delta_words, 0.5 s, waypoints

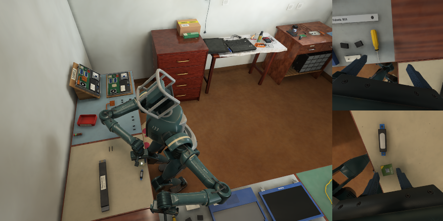R -175 1195 589, 0 100 0, -98 0 -18, 47. L -10 1086 249, 1 100 1, -99 1 12, 110. Base. Camera 1228, 0 75 66, 100 0 0

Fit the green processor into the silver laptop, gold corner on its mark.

R down 22 near 1 L right 0
